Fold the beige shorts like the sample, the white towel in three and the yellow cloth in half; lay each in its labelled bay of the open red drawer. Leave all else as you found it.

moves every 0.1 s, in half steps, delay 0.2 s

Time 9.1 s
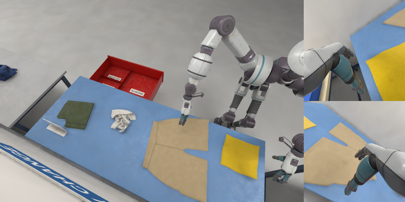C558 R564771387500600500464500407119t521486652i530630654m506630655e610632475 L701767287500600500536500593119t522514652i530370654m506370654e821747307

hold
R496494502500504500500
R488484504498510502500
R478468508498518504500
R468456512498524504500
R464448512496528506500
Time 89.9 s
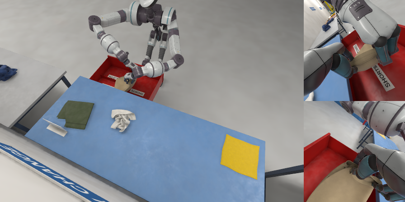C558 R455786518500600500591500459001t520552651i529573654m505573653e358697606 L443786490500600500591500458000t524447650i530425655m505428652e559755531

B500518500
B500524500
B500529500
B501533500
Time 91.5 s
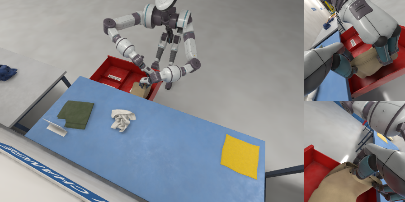C558 R494786503500600500591500459001t520552651i529573654m505573653e396697591 L481786475500600500591500458000t524447650i530425655m505428652e597755516

hold
hold
hold
hold
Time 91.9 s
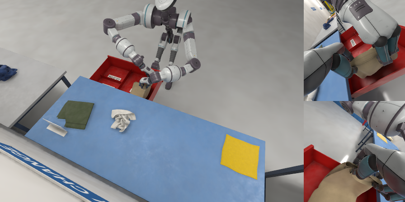C558 R493786503500600500591500459001t520552651i529573654m505573653e396697591 L481786475500600500591500458000t524447650i530425655m505428652e597755516

hold
R498510500 L498510500
R498522500 L498522500
R496536498e498526498 L496536498
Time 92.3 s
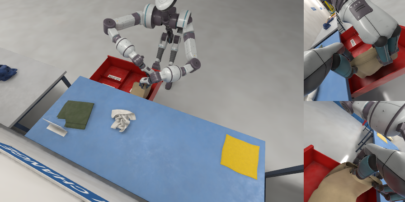C558 R493786503500600500591500459001t520552651i529573654m505573653e396697591 L481786475500600500591500458000t524447650i530425655m505428652e597755516

R494544496e498540496 L494542498
R490548500e496538500 L492548500
R488548504500502500500e496530502 L488548504
R484540506 L482540506
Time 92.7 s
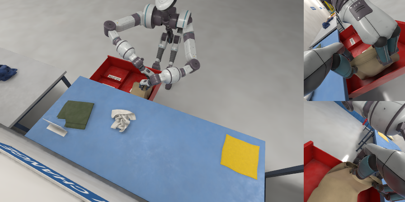C558 R492795503500600500591500459001t520552651i529573654m505573653e396705590 L480795475500600501591500458000t524447650i530425655m505428652e596759517

R478542512 L478542512
R466530512 L470530514
R460520516 L460520516
R456514520 L454514518
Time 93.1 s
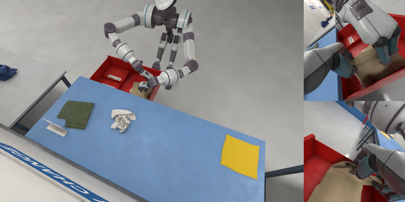C558 R487803504500600500591500458001t520552651i529573654m505573653e394709593 L475803477500600501591500458000t524447650i530425655m505428652e592762519

R456514520 L456514518
R458516518502500502500 L458516518498500502500
R460520516 L460520518
R462524516502500502500 L462524516500500504500e476508504
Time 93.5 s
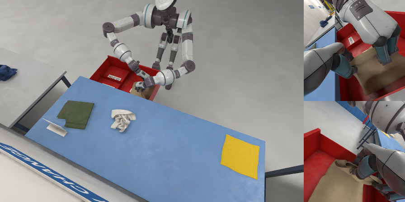C558 R478807508500600500591500458001t520552651i529573654m505573653e389711599 L466806480500600500591500458000t524447650i530425655m505428652e585764519

R462526516502500504500 L462526516502500504500
R462526516 L462526516
R462526516 L462526518502500504500
R462530516502500504500 L466530514
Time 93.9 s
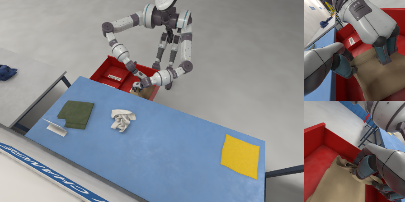C558 R470812512498600501591502458001t520552651i529573654m505573653e386713603 L458812484498600501591502458000t524447650i530425655m505428652e579766521

R466532514 L468534514500500504500
R472536512502500504500 L468534512500500504500
R472538512e496510508 L472536512
R472538512502500504500e500496500 L470538514502500504500
